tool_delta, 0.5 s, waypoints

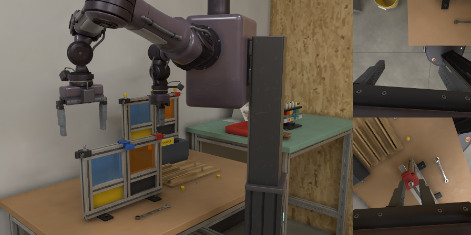R -68 311 1537, 0 100 -1, 34 -1 -94, 27. L -262 227 1042, 0 100 -1, 76 0 64, 110. Base. Camera 1344, 0 19 98, 100 1 0

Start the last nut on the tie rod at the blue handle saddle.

R497501500500500499500 L497497500500500500500 B505575354
